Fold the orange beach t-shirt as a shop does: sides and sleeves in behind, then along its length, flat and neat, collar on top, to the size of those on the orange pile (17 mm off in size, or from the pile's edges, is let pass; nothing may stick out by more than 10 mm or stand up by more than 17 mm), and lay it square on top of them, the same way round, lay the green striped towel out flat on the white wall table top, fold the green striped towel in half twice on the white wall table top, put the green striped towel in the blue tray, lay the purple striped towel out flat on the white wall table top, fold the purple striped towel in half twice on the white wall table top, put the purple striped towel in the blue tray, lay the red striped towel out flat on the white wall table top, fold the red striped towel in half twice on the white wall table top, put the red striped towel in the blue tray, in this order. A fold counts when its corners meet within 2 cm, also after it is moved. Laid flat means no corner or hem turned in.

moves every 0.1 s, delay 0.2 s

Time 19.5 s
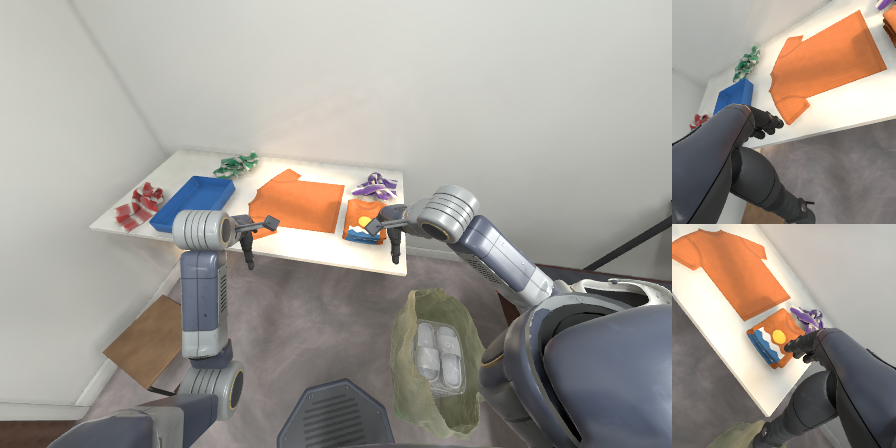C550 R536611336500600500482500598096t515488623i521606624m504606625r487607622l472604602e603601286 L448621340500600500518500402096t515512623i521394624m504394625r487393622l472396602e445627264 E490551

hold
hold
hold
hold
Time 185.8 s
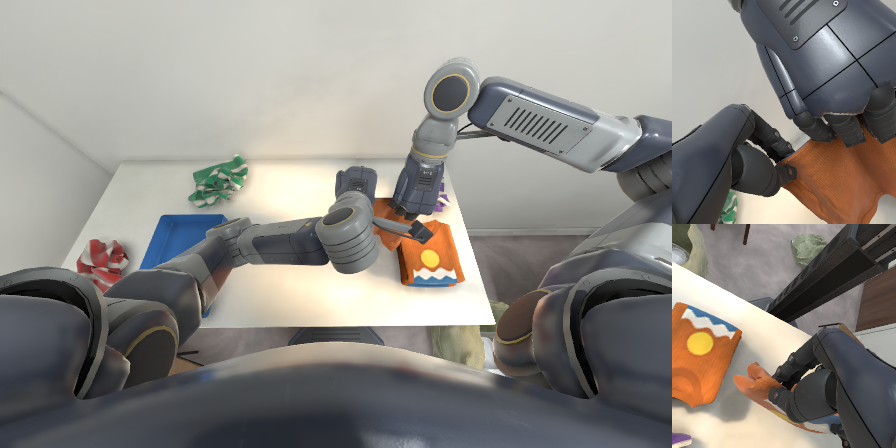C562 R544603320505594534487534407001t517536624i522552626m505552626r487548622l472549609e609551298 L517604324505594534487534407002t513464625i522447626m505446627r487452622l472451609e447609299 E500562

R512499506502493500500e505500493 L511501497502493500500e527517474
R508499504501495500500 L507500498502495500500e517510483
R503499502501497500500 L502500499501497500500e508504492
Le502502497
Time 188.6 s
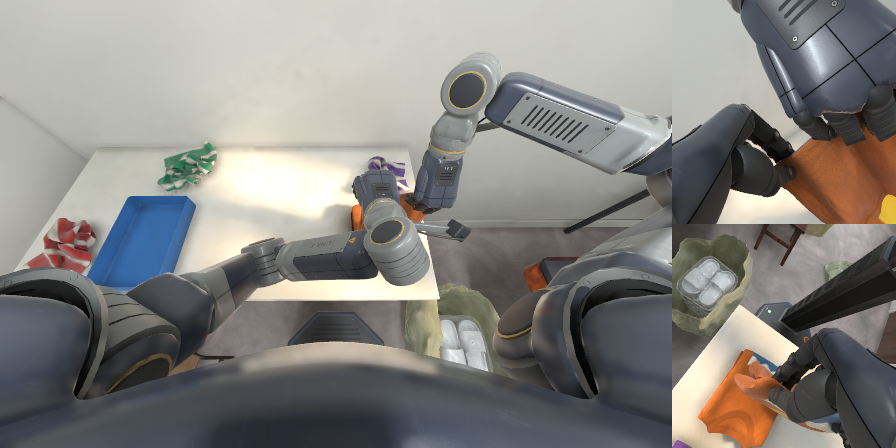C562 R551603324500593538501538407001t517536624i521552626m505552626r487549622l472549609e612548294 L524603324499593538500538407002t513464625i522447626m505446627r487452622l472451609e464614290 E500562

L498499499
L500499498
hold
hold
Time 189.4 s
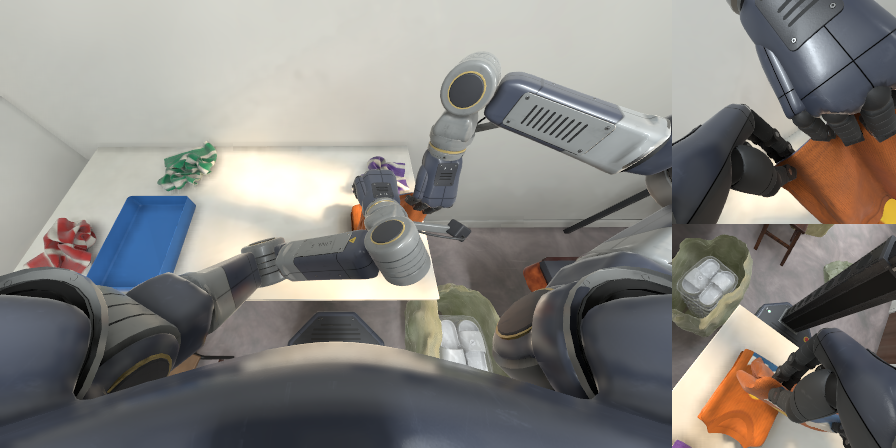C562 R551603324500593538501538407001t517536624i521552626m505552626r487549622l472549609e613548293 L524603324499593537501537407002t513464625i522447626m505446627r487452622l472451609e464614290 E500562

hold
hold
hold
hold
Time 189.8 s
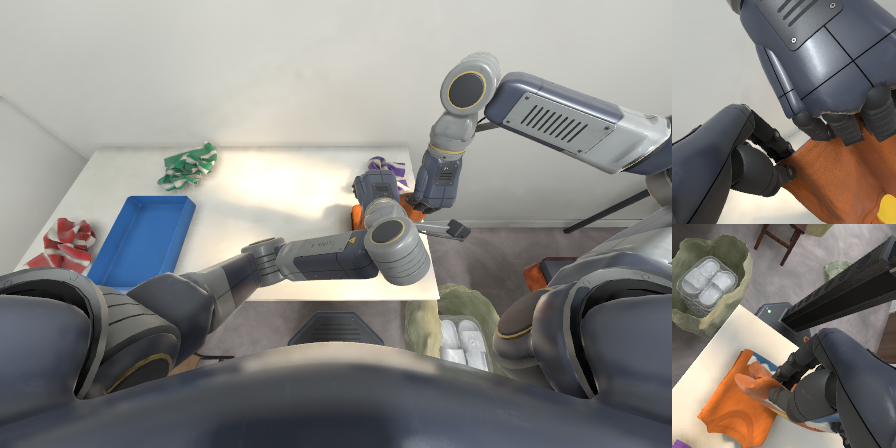C562 R551603324500593538501538407001t517536624i521552626m505552626r487549622l472549609e613548293 L524603324499593537501537407002t513464625i522447626m505446627r487452622l472451609e464614290 E500562

hold
hold
hold
hold
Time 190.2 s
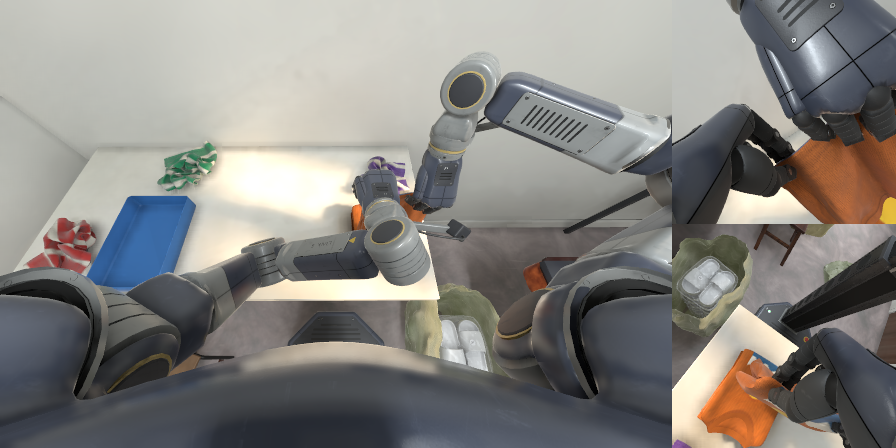C562 R551603324500593538501538407001t517536624i521552626m505552626r487549622l472549609e613548293 L524603324499593537501537407002t513464625i522447626m505446627r487452622l472451609e464614290 E500562

hold
hold
hold
R499499502e499496501 L498499502
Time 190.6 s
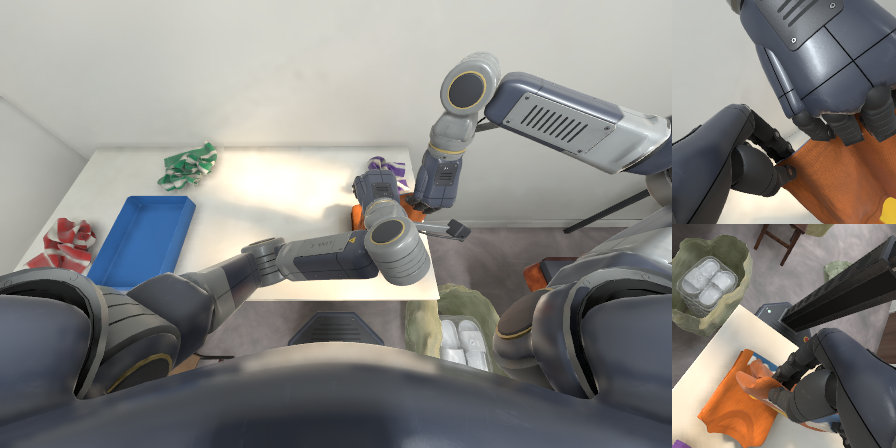C562 R551603324500593538501538407001t517536624i521552626m505552626r487549622l472549609e613548293 L524603324499593537501537407002t513464625i522447626m505446627r487452622l472451609e464614290 E500562

R499499506e497491502 L498500507e499503496
R499500511e495488504 L498500512e499506493
R499500515e494492506 L498500514501500500500
R498500517501500500500e494497507 L498500517
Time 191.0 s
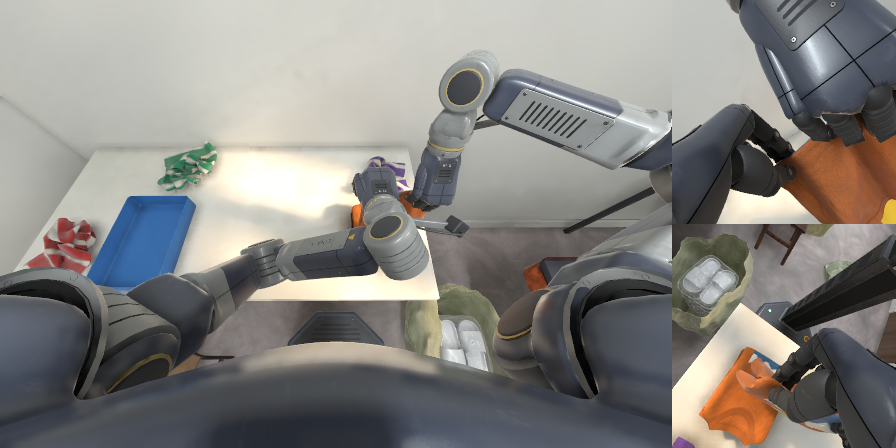C562 R551603326500593538501538407001t517536624i521552626m505552626r487549622l472549609e612546294 L524604326499593537501537407002t513464625i522447626m505446627r487452622l472451609e464615290 E500562

R498500519 L497500519501500499500
R499500519501501500500 L497500520
R498501519 L498501520
R499501519502500500500 L498501519501501500500
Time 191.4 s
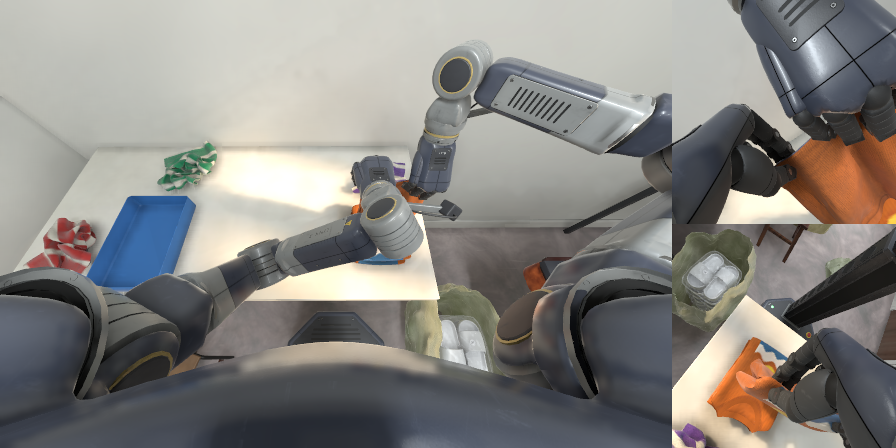C562 R551604335500593538501538407001t517536624i521552626m505552626r487549622l472549609e609544297 L523604334500592538501538408002t513464625i522447626m505446627r487452622l472451609e463615289 E500562

R499501519e491500509 L498501519
R498502518e491500509 L498501519
R498502519e491502509 L498501519501500499500
R499502519501500500500e490501509 L498502519502500499500
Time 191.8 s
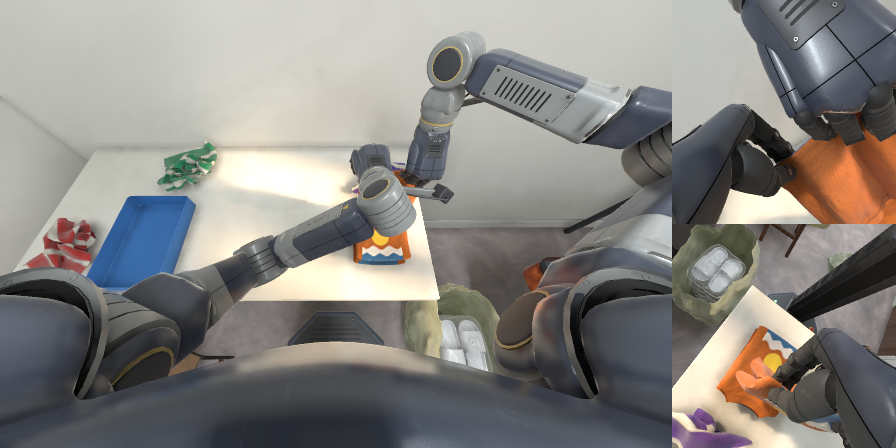C562 R551604343500592539500539408001t517536624i521552626m505552626r487549622l472549609e606545301 L523605343500592539500539408002t513464625i522447626m505446627r487452622l472451609e461615291 E500562

R499502518502500499500 L498502519
R499502518 L499502519501500500500
R500502519 L499502519
R500503520501500500500 L498504520501500500500
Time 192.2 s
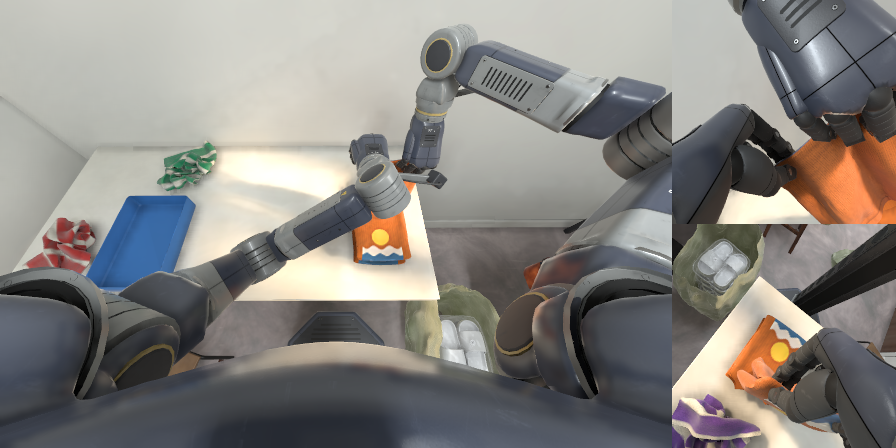C562 R551605352501591540501540409001t517536624i521552626m505552626r487549622l472549609e602545304 L523605352500592540500540408002t513464625i522447626m505446627r487452622l472451609e460614292 E500562

R499505521502500500500 L498505522502500500500
R499506522 L498506522
R499506521502500500500e487502509 L498507521
R499507518 L498508519502500499500
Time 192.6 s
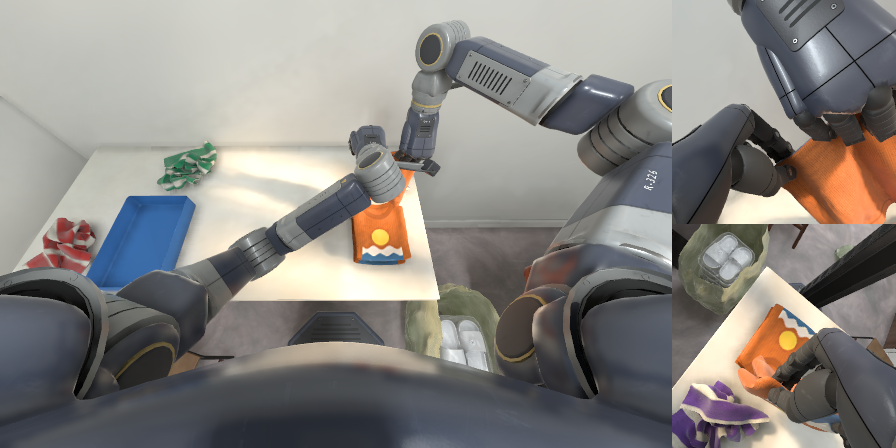C562 R551608362500591541501541409001t517536624i521552626m505552626r487549622l472549609e597547308 L523608362500591542500542409002t513464625i522447627m505446627r487452622l472451609e459613294 E500562

R500508516502500500500 L498508516
R500510511 L499510512
R500511508 L499511508501500500500
R499515505502500500500 L499515505502500500500
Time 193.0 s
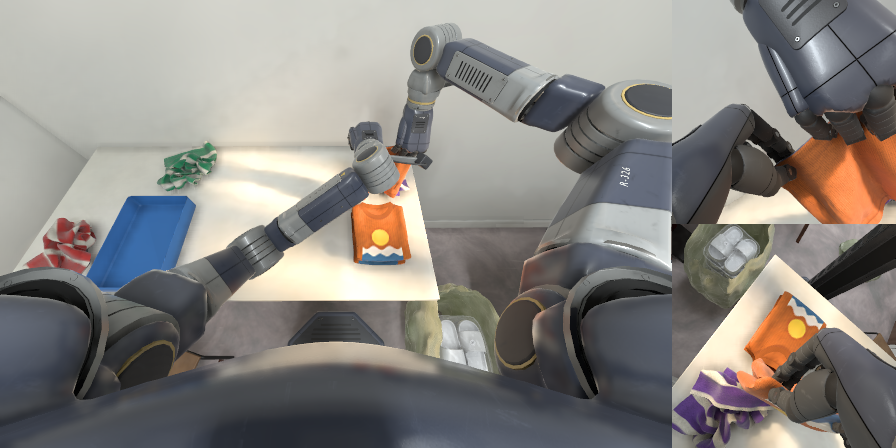C562 R551612370500590543500543410001t517536624i521552626m505552626r487549622l472549609e592549312 L523612370500590543500543410002t513464625i522447627m505446627r487452622l472451609e458612294 E500562

R499518504 L499519504
R499520502 L498521502
R500519499501500500500 L498520500501499500500e495504495
R500517493502500500500 L499517494502499500500e495505494
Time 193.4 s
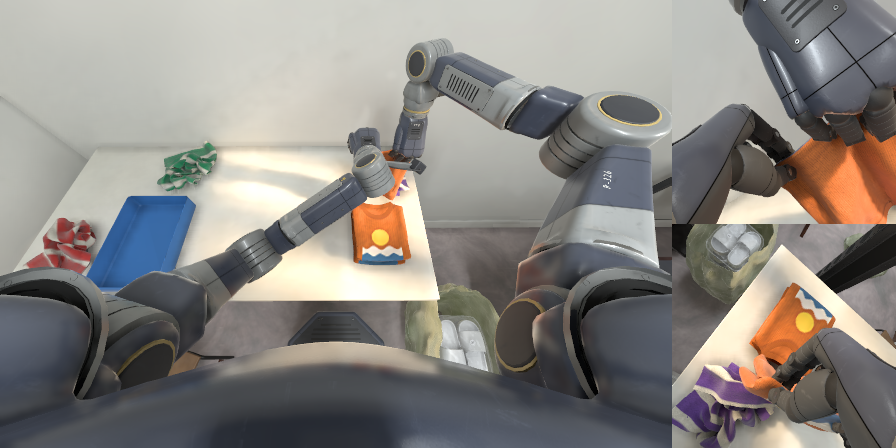C562 R551619373500590544500544410001t517536624i521552626m505552626r487549622l472549609e590553313 L523619373500590544500544410002t513464625i522447627m505446627r487452622l472451609e457614293 E500562

R500513487 L499514487502500500500
R499510482502500500500 L499511481502500500500
R499509479502500500500 L499510479502500500500
R500508478502500500500 L499508479502500499500
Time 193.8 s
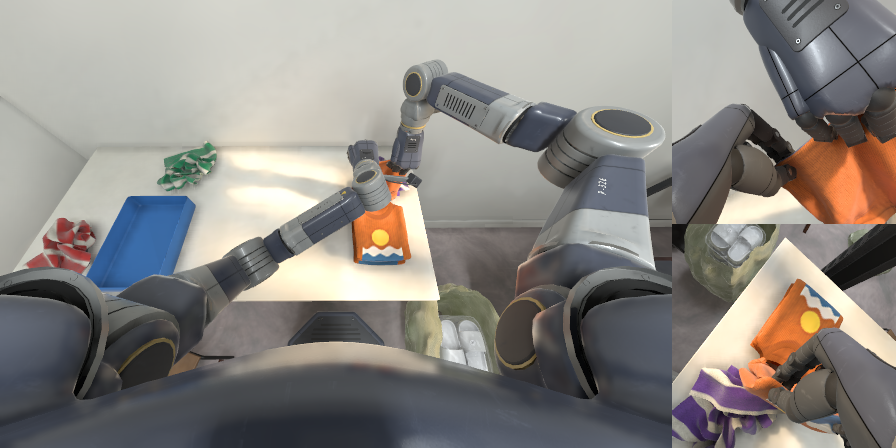C562 R551626370500589546500546411001t517536624i521552626m505552626r487549622l472549609e592557312 L523626370500589546500546411002t513464625i522447627m505446627r487452622l472451609e455616289 E500562

R500506479502500500500 L499507479502500500500
R499506480502500500500 L498507479502500500500
R499507480502500500500 L499507479502500500500
R499508480502500500500 L499508480502500500500
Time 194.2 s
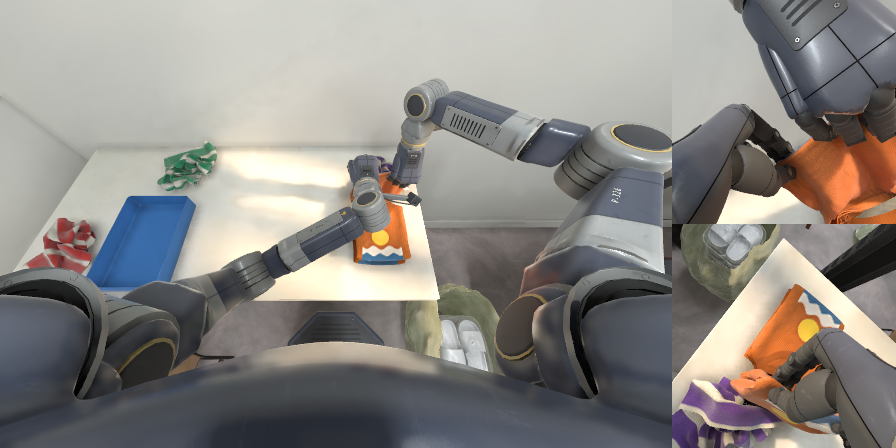C562 R551630361500587549500549413001t517536624i521552626m505552626r487548622l472549609e599559307 L523630361500587549500549413002t513464625i522447627m505446627r487452622l472451609e453620283 E500562

R500508480e509502492 L499509481502500500500
R499509481502500500500 L499510481502500500500
R499510482 L499510482502500500500
R499511483502501500500 L499510483502500500500
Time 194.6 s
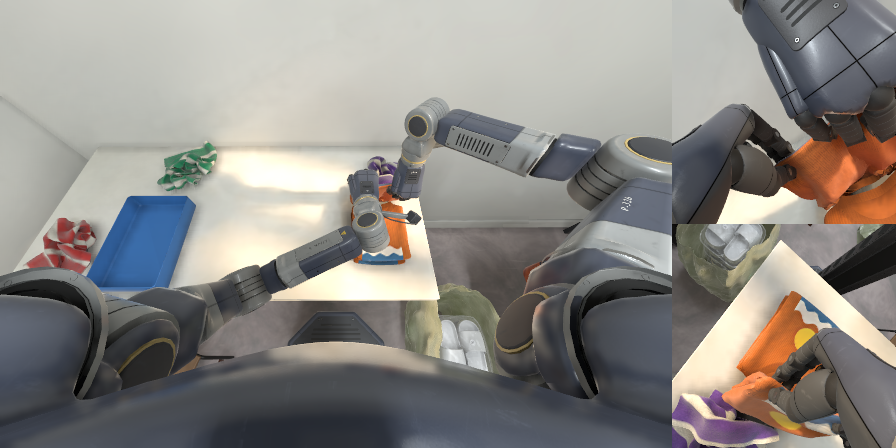C562 R551634353500586551501551414001t517536624i521552626m505552626r487549622l472549609e603561303 L523634353500586552500552414002t513464625i522447627m505446627r487452622l472451609e451624277 E500562

R500510485 L499510485
R500507488501500500500 L499508488501500500500
R499505492 L498505492501500500500
R499502496501500500500 L498503496
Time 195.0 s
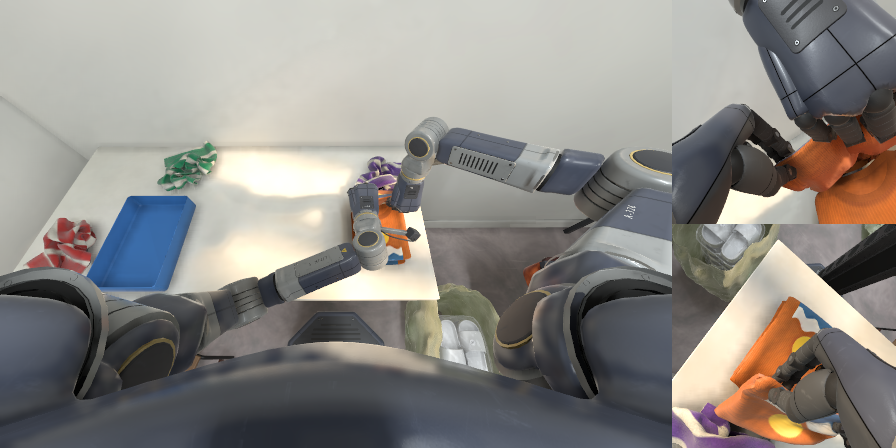C562 R551638347500584554500554416001t517536624i521552626m505552626r487548622l472549609e607563300 L523638347500584554500554416002t513464625i522447627m505446627r487452622l472451609e450626271 E500562

R499500498
hold
hold
hold
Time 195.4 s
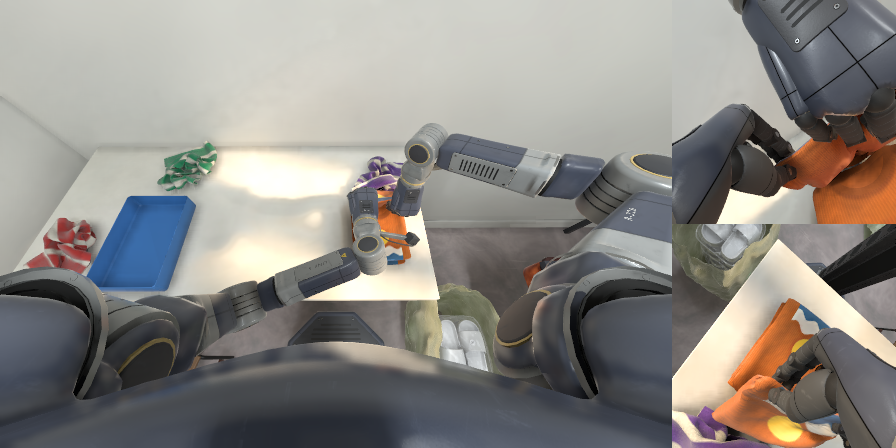C562 R551640345500584555500555416001t517536624i521552626m505552626r487548622l472549609e607564299 L523640345500584554500554416002t513464625i522447627m505446627r487452622l472451609e449626269 E500562

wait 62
R500501497 L499501496501500500500
R500503494 L499503494
R499505492501500500500 L499505491501500500500
R499506490 L499507489
R499508487502500500500e503502496 L499508488502500500500
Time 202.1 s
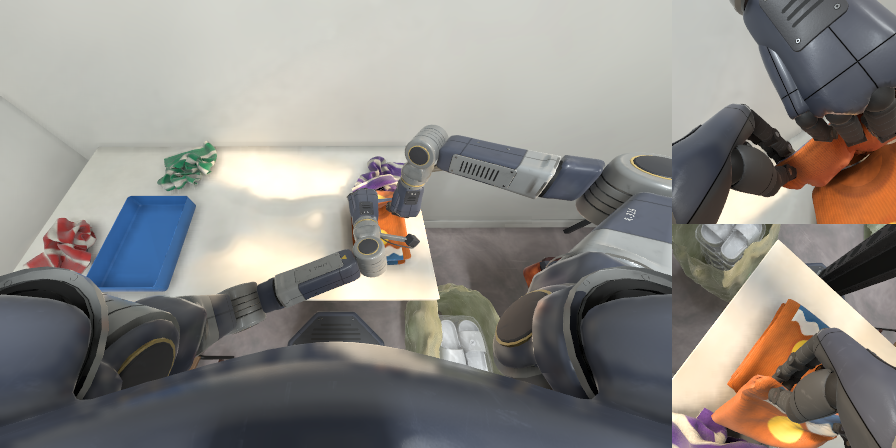C562 R551640344500584555500555416001t517536624i521552626m505552626r487549622l472549609e608565298 L523640344500584555500555416002t513464625i522447627m505446627r487452622l472451609e449627268 E500562

R499509486e504502495 L499509487
R500509486502500500500e503504495 L499509486502500500500
R499508486 L499509486
R500508486502500500500 L499509486502500499500
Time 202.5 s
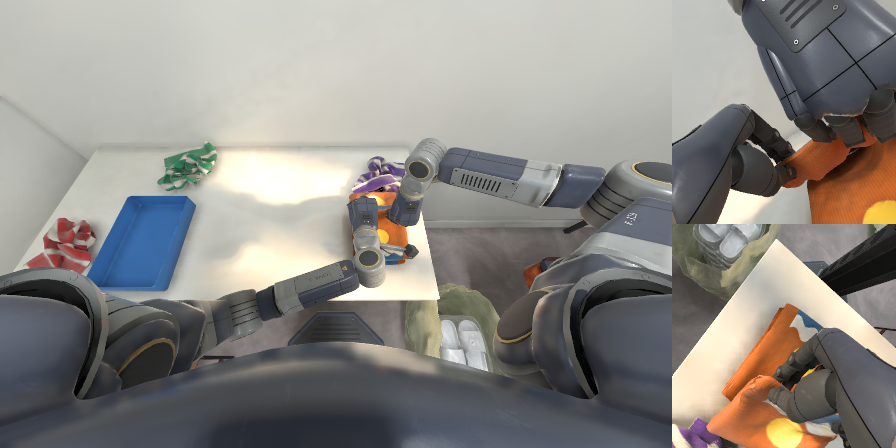C562 R551644340500583556500556417001t517536624i521552626m505552626r487548622l472549609e609566297 L523644340500583556500556417002t513464625i522447627m505446627r487452622l472451609e448628264 E500562

R499509487502500500500 L498509486
R499509486 L498509486502500500500
R500508486502500500500 L499509486
R499508486 L499508486502500500500
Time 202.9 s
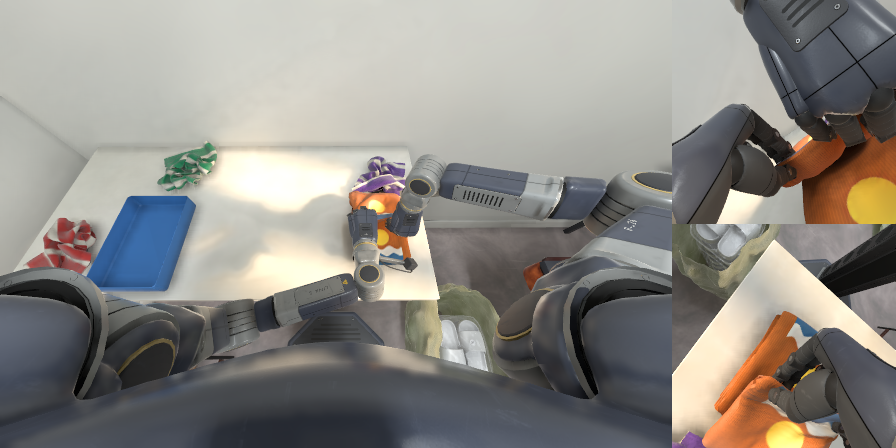C562 R551648334500581559500559419001t517536624i521552626m505552626r487548622l472549609e611568294 L523648334501581559500559419002t513464625i522447627m505446627r487452622l472451609e447629260 E500562

R499508486502500500500 L499508486502500500500
R500508486 L499508486502500500500
R499508486502500500500 L499508486502500500500
R499508485502500500500 L499509486502500500500
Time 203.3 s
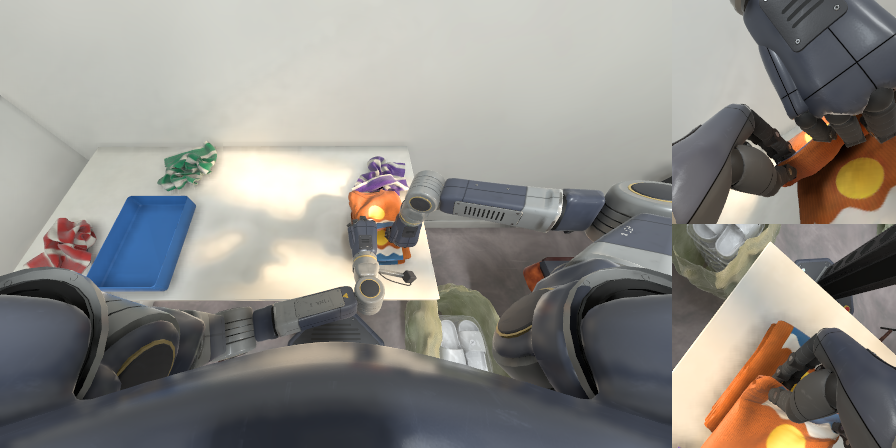C562 R551652329500579561500561421001t517536624i521552626m505552626r487548622l472549609e613570291 L523652329500579561500561421002t513464625i522447626m505446627r487452622l472451609e446629256 E500562

R499508485502500500500 L499508486502500500500
R499508486502500500500 L499508485502500500500
R499508486502500500500 L499508486502500500500
R500507486503500499500 L499508487502500500500
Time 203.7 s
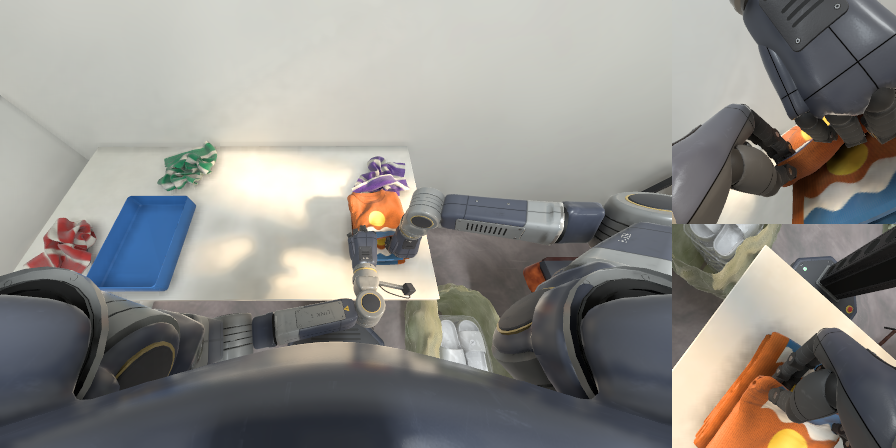C562 R551656323500578563500563422001t517536624i521552626m505552626r487548622l472549609e614573288 L523656323500577563500563423002t513463625i522447626m505446627r487452622l472451609e445629253 E500562

R500506488 L499507488503500500500
R499505490502500500500 L499505490
R499503493 L499504493501500500500
R499501496
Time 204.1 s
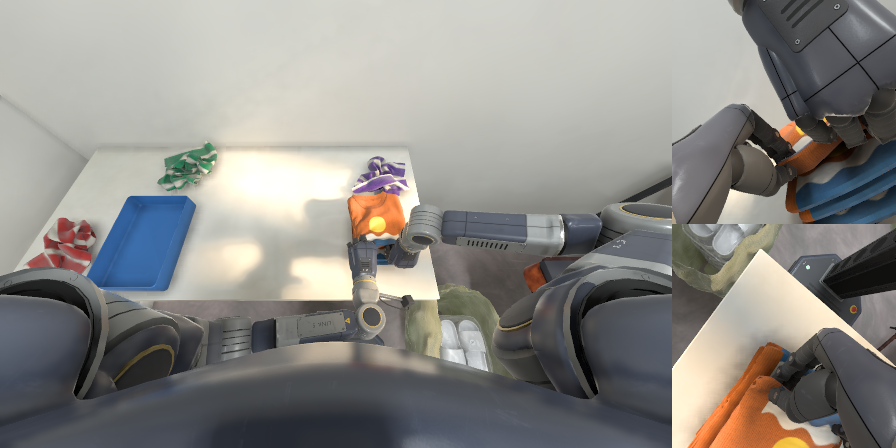C562 R551659318500575566501566425001t517536624i521552626m505552626r487548622l472549609e615576286 L523659318500575566500566425002t513463625i522447626m505446627r487452622l472451609e445629252 E500562

L499501498
hold
hold
hold
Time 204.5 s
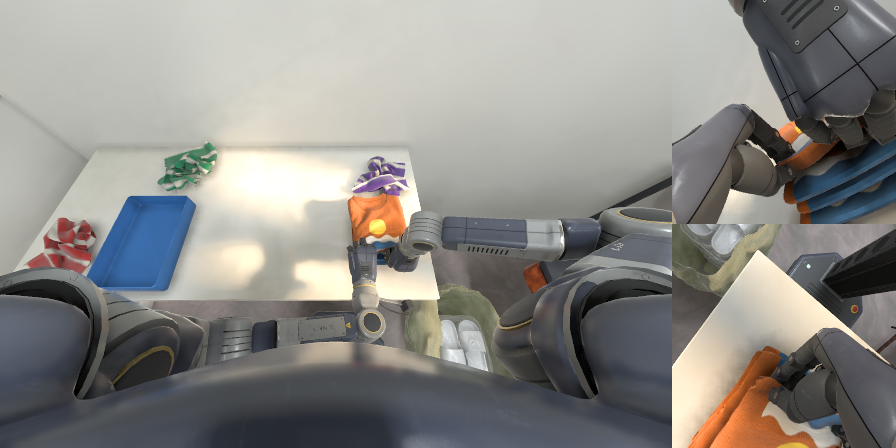C562 R551660316500575567500567425001t517536624i521552626m505552626r487548622l472549609e615576285 L523660316500574567500567426002t513463625i522447627m505446627r487452623l472451609e445629252 E500562

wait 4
R499500498501500500500 L499501498500500500500
R499500497501501500500
R500500496 L500502497500501500500
R500501495501502500500 L500502496500502500500
R500501494501502500500 L500502496501502500500
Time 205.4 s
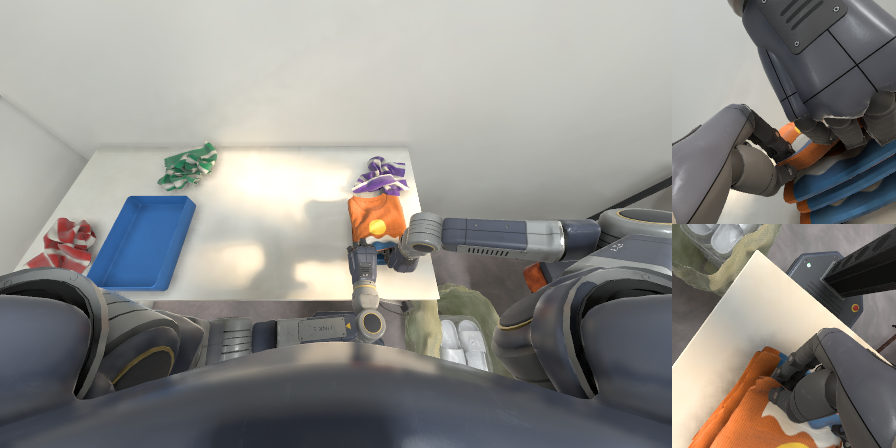C562 R551660316501574567500567426001t517536624i521552626m505552626r488548622l472549609e615577285 L523660316501574567500567426002t513463625i522447627m505446627r487452623l472451609e445629252 E500562

R500501493501502500500 L500503496501502500500
R500502493501502500500 L500503496500502500500
R500502493501502500500 L500504496500502500500
R500501494501502500500 L500504496500502500500
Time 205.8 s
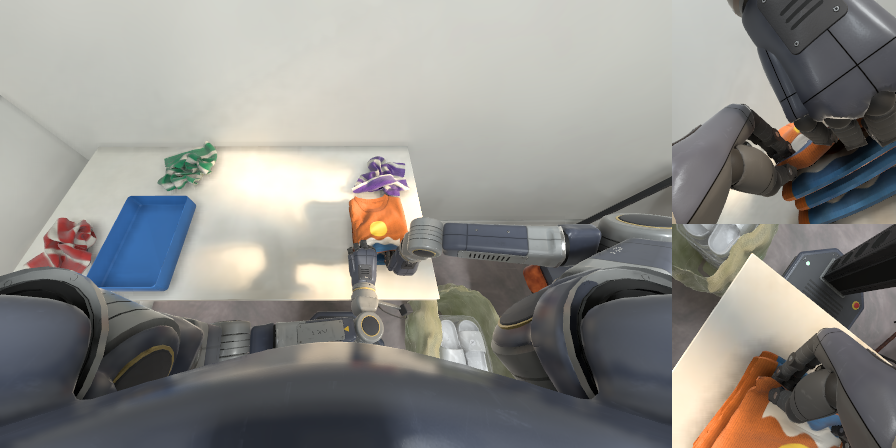C562 R551661314503573568498568427001t517536624i521552626m505552626r488548622l472549609e616578284 L524660315502573569498569427002t513463625i522447627m505446627r487452623l472451609e445629251 E500562

R500501495501502500500 L500504496500502500500
R500501496 L500504496500502500500
R500501496500501500500 L500504497
hold
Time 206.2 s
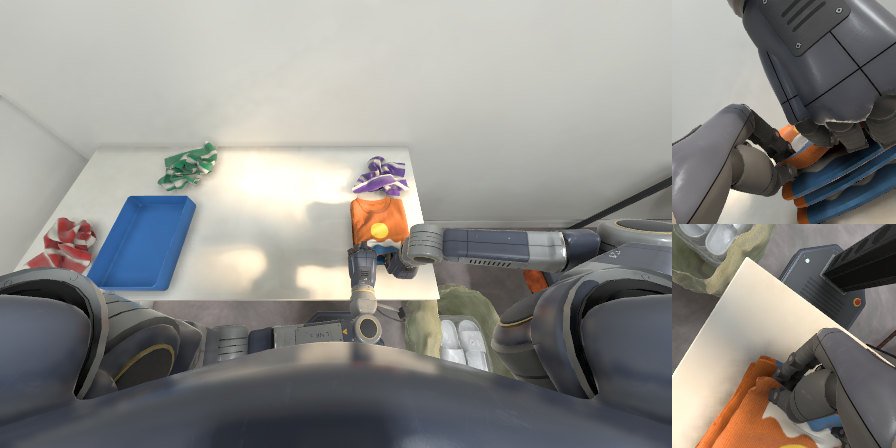C562 R551661312505572569496570428001t517536624i521552626m505552626r488548622l472549609e616579282 L524661314504572570496570428002t514463625i522447627m505446627r487452623l472451609e444629248 E500562

hold
hold
R500500499
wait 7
R500498499 L499500499
R499496498t502530487i498483492m500492495r500502500l500503501 L499497498t505469486i498518492m500510494r500498499l500497500
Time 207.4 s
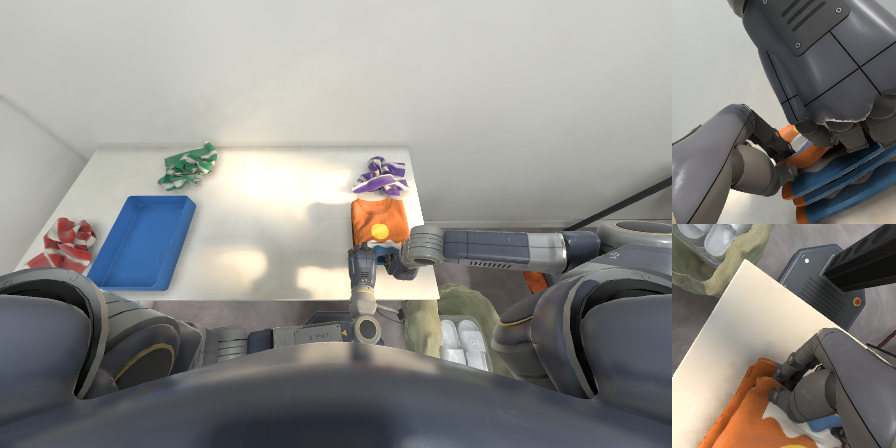C562 R552662312505572569495570428002t517536624i521552626m505552626r488548622l472549609e616580282 L524661314505571570496570429002t514463625i521447627m505446627r487452623l472451609e444629248 E500562

R499495496t500512496i499501499m499502498r500508500l499509501 L498496497t503488495i499503498m500500497r500489501l499493500
R498495494t498497500i500509499m499511500r500512500l499513501 L498495494t502504499i500490500m500492498r500488500l500487500
R498495489t498493500i500510499m499510499r500509500l500511500 L498495489t502507500i500491499m500492499r501492499
R498496485t499491501i500508499m500508499r500508500 L498496485t501508500i500492498m500493499r501493499l500493500
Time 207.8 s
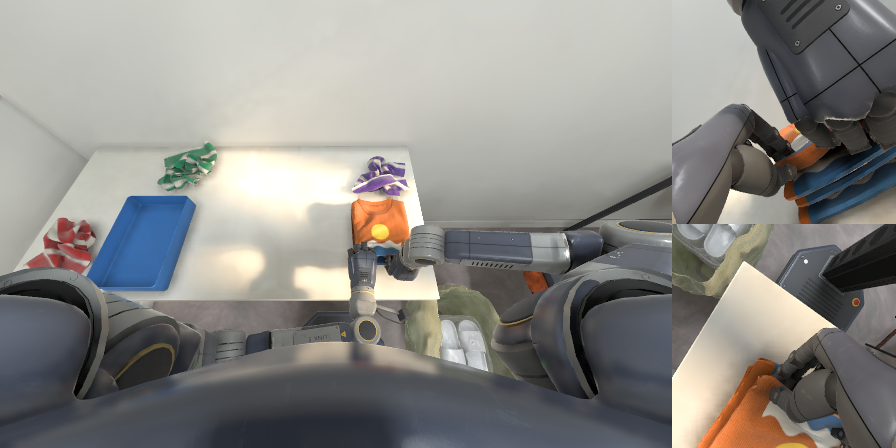C562 R551660310505572569495569428004t516537624i521556626m504555626r487553622l472555610e616579281 L524660313505572569495569428004t514463624i521444627m504443626r487445623l472446609e443629246 E500562

R499496484t499495501i500504500m500503500l501505499 L498495484t500506501i500496499m500497500l501495500
R499494485t500499500 L497494486500501500500t500501500i500499500r500497500
R500492487499501500500t500501500i500499500m500499500 L496494487499501500500i500501500m500501500e496498481
R500491487497501500500 L496492487498501500500i500502500m500501500l500499500
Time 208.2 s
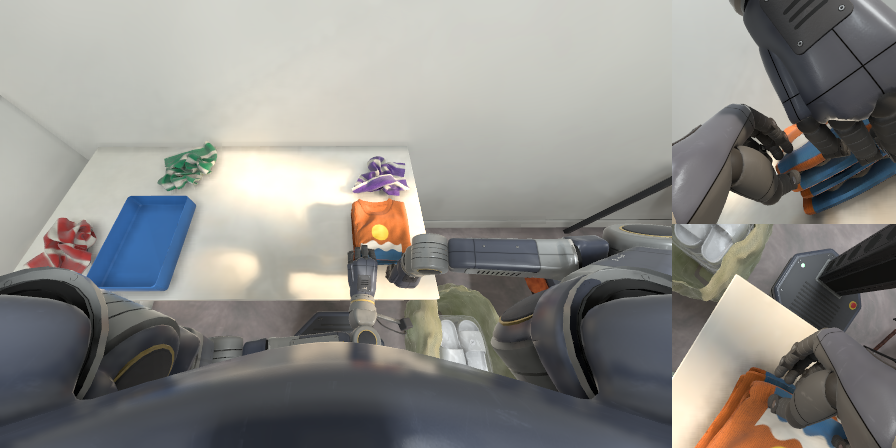C562 R551658305505572569495569428021t515529625i521564625m504564625r487563622l472565609e617579280 L523658307505572569495569428021t515471624i521435625m504436625r488436622l472435609e442629243 E500562

R501490488497501500500 L496490488497501500500
R501489489497502500500 L496490489497502500500
R501489490496502500500 L496491489497502500500
R501490491496502500500 L495491490496502501500
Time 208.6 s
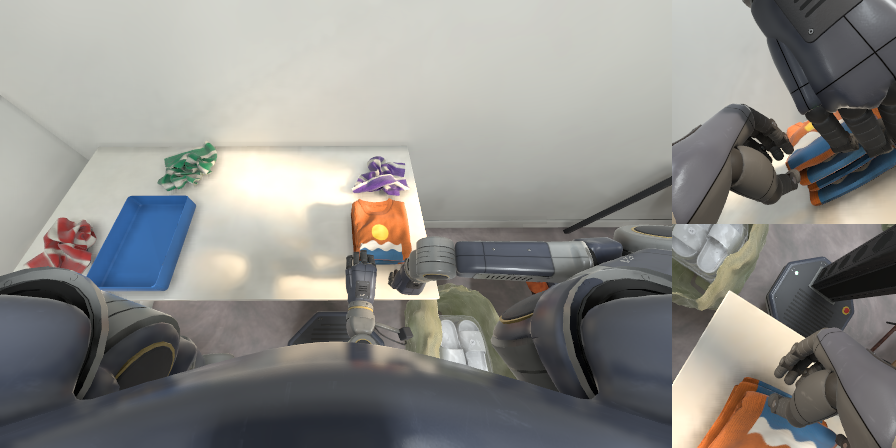C562 R552654300506574567494567426019t515530624i521564625m504563625r487564622l472566609e618577279 L522654302506575566494566426018t515470624i521437625m504436625r488436622l473434609e440628235 E500562

R502490492496503500500 L494490491496502501500
R503490492496504501500 L494490492496502500500
R505490493496504501500 L493490492495503500500
R506490494495504500500 L491490492495503501500
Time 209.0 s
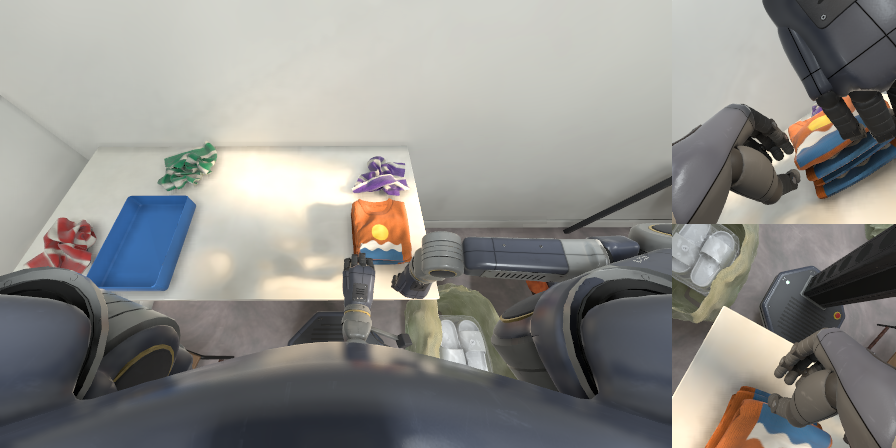C562 R553650296508579561490562422019t515530624i521564625m504563625r487564622l472566609e620574277 L520650298507579561491562422018t515470624i521437625m504436625r488436622l473434609e437626228 E500562

R506490494494505501500 L489490493495503501500
R507490495494506501500 L489490494494504501500
R508490495494507501500 L489490494494504501500
R509490496494507502500 L489490494494504501500
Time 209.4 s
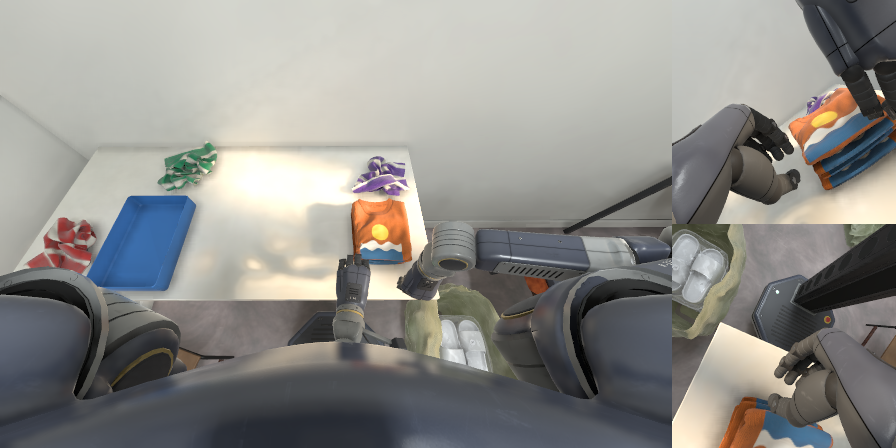C562 R556646293511584554484555418019t515530624i521563625m504563625r487564622l472566609e622570274 L516646295509584554486555418018t515470624i521437625m504436625r488436622l473434609e433623221 E500562

R509491497494507502500 L489491495493504501500
R508492498494507501500 L489492497494504501500
R506493499495505501500 L491493498495503501500
R505495500496504501500 L493495498497502501500
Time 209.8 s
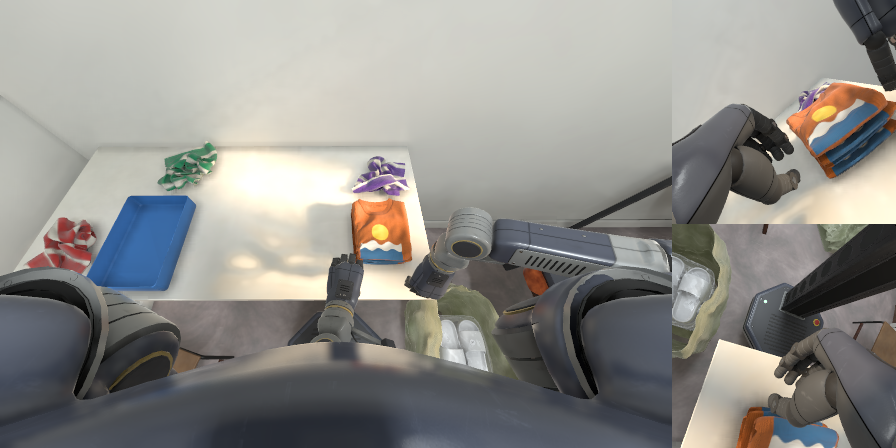C562 R560642291514588545474547416019t515530624i521563625m504563625r487564622l472566609e625565268 L512642293511589545480546414018t515470624i521437625m504436625r488436622l473434609e430619215 E500562

R502497499 L496497499
L499499499499501500500
hold
hold
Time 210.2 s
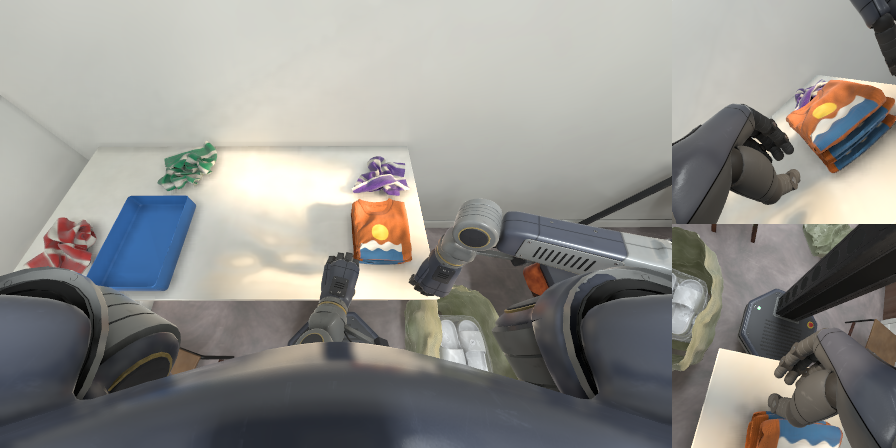C562 R562640291515591539469542415019t515530624i521563625m504563625r487564622l472566609e626563266 L510641292511590541477543413018t515470624i521437625m504436625r488436622l473434609e428617212 E500562

hold
hold
L498500499
L497500499
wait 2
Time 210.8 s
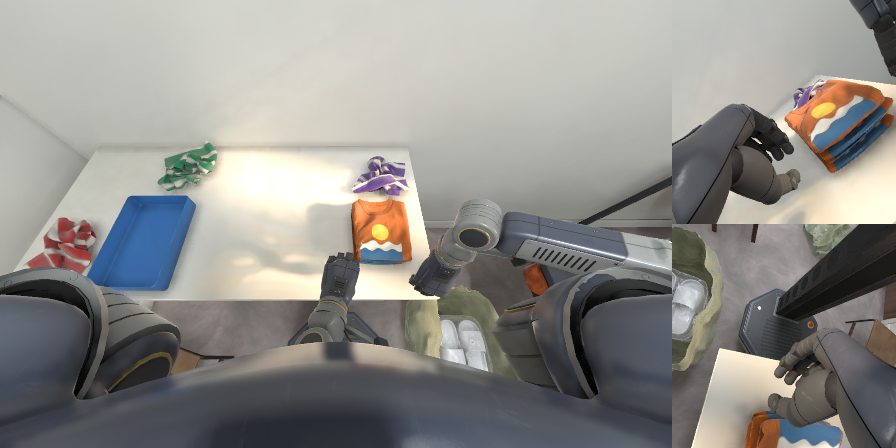C562 R562640291515591540469542415019t515530624i521563625m504563625r487564622l472566609e626563266 L510641292511591540476542412018t515470624i521437625m504436625r488436622l473434609e428617212 E500562

L499500500
hold
Lt504498501i500495501m500499501
Lt527486497i502474501m499487504r500495501l499499500
Lt545468485i504445491m499455503r498473503l496489500
Lt543453469i504439480m500428488r496445495l491471495
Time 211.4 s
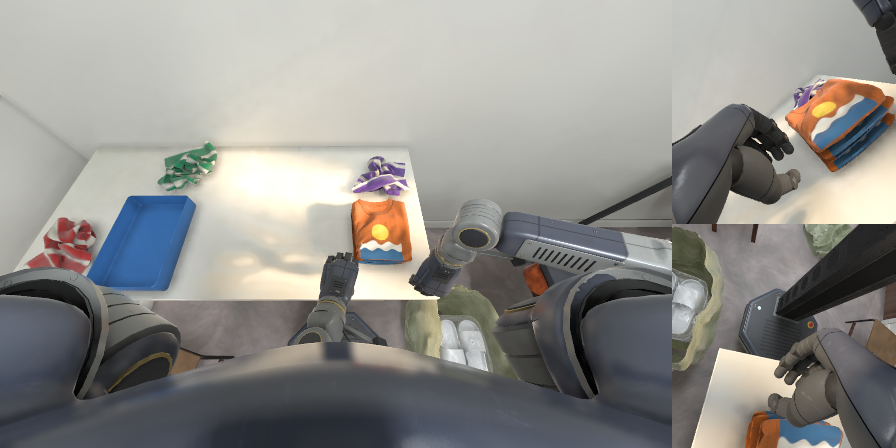C562 R562640291515591540469542415019t515530624i521563625m504563625r487564622l472566609e626563266 L509641292511591540476542412019t516470624i521436626m504436625r488436622l473434609e428617212 E500562

Lt519446458i504451472m501436479r496436480l489457485
Lt495457465i502474480r497452476l492459478
Lt487475480m501487490r499479485l496475483
Lt492492494i500496496m500492492r500492492l500490491
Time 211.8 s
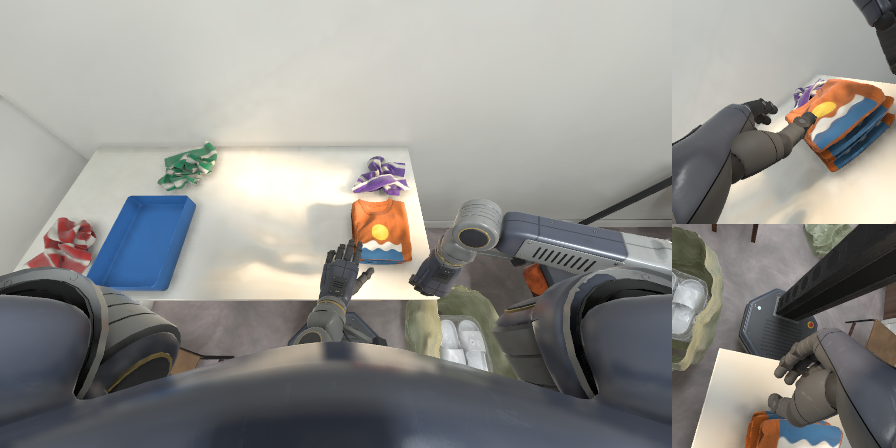C562 R562640291515591540469542415019t515530624i521563625m504563625r487564622l472566609e626563266 L509641292511591540476542412040t570421594i526368608m504365618r484381617l463404604e428617212 E500562

Lt495497499m500494493r500496495l500496496
Re500508495 Lm500495494
Re499520489 Lt498499499m500498497r500498498
Re498527485 Lt499499499
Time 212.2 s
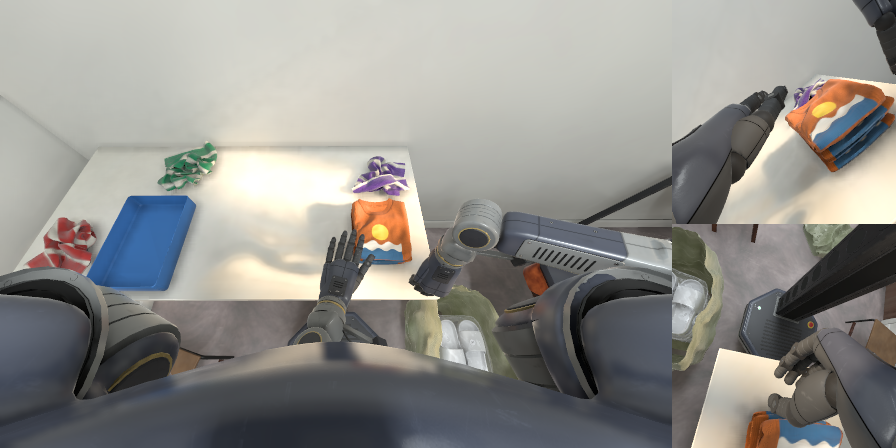C562 R562640291515591540469542415019t515530624i521563625m504563625r487564622l472566609e626563266 L510641292511591540476542412030t558397575i526357597m504349605r483357600l460379587e428617212 E500562

Re496529484
Re495529484
R501499500500501500500e495522486 L500500500
R504497500499504500500 L501501502
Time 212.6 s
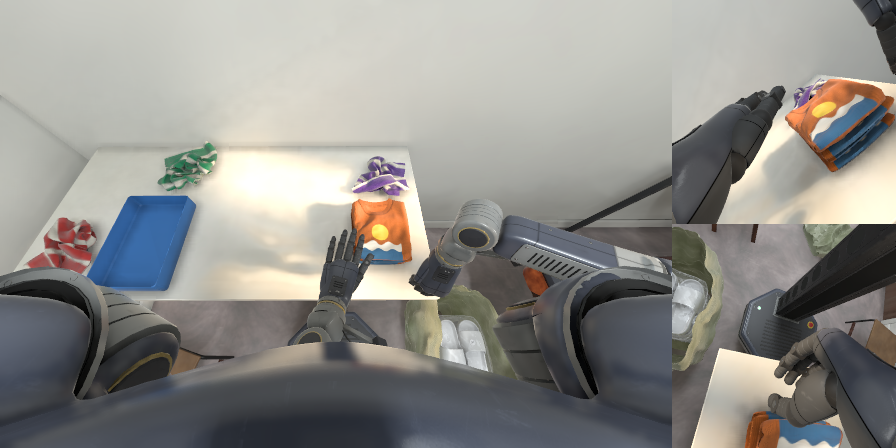C562 R562641291514591540469542415019t515530624i521563625m504563625r487564622l472566609e625574260 L509641292511591540476542412029t556396574i526356597m504347602r483355598l460377585e428617212 E500562

R508494501497508501500 L504503505501500500500t501500500
R512491502496512502500 L506504508
R515489502496514502500 L507504510t499500500
R517488502495516502500 L508505511501500500500t497499500
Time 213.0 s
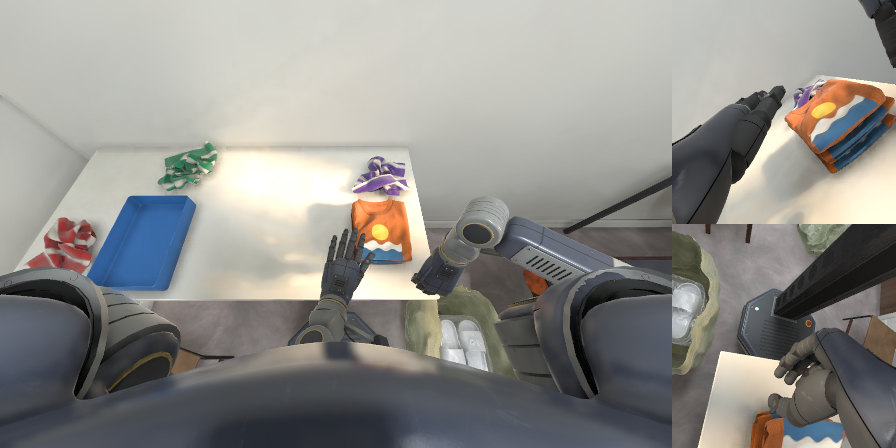C562 R564639291516592537463540416019t515530624i521563625m504563625r487564622l472566609e624579254 L511642294511591541476542413029t556396574i526356597m504347602r483355598l460377585e429618213 E500562

R518488503495517503500 L510504512t496499500
R517488503496517504500 L510505512501500499500t499500500
R516489502496517503500 L509505512
R515490502496517503500 L509505511501500499500
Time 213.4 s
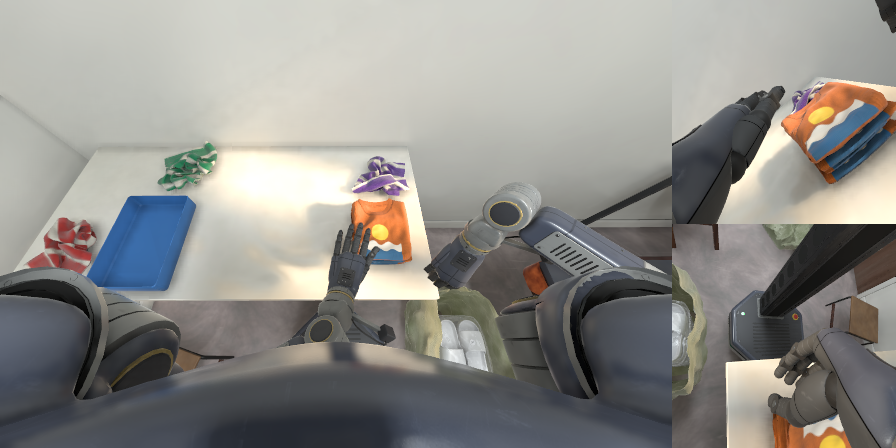C562 R572634292520595526443532424019t515530624i521563625m504563625r487564622l472566609e625576247 L515644299511590542476543413029t554395574i526356597m504347602r483355598l460377585e433622218 E500562

R514490503497517503500 L510505511t501500500
R513490503498517504500 L510505512501500500500
R513491503498517504500 L510504512
R512492503498517504500 L510504511501500499500
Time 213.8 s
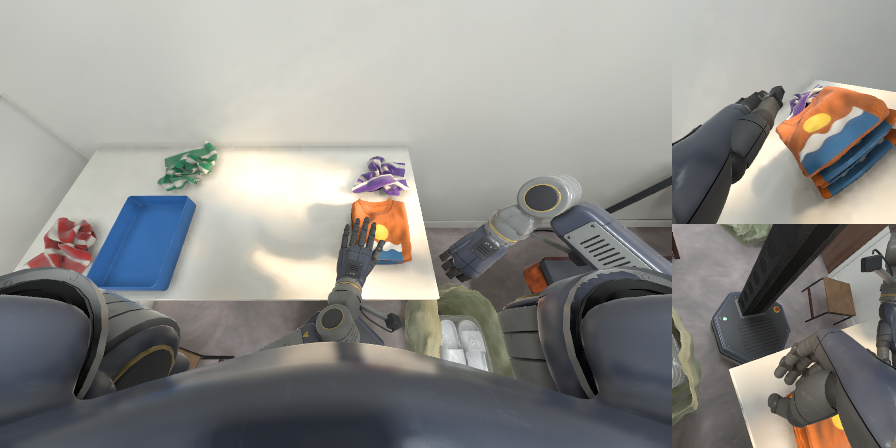C562 R579630293519597515424524440019t515530624i521563625m504563625r487564622l472566609e625576240 L519646304512589543477545414029t555396574i526356597m504347602r483355598l460377585e436625225 E500562

R511492502498518503500 L510504512
R510492502498518504500e498498488 L511505512
R510492502498517504500 L512504512501500500500
R510492503499517504500 L512504512501499500500
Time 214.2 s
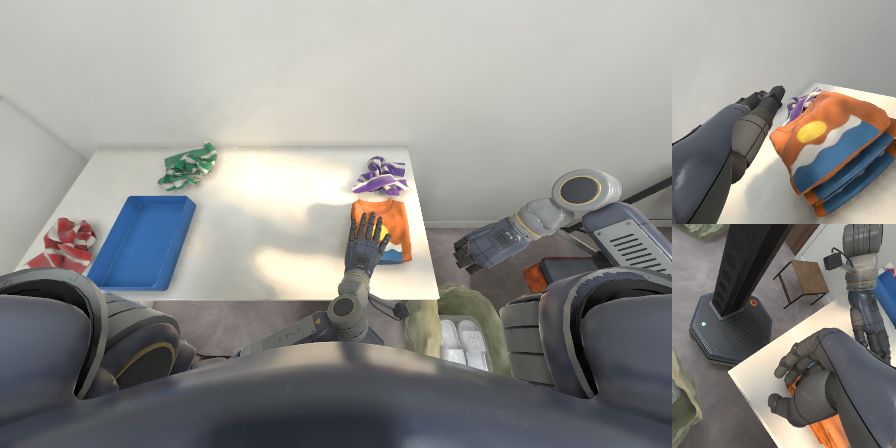C562 R585626294516598507409518462019t515530624i521563625m504563625r487564622l472566609e624576233 L524648310512589544477546414029t555396574i526356597m504347602r483355598l460377585e440628233 E500562

R509492503500518504500 L512504512
R509493502500518504500 L512504512
R509493501500517504500 L512503511501500499500
R508493502500515504500e490518491 L511503510
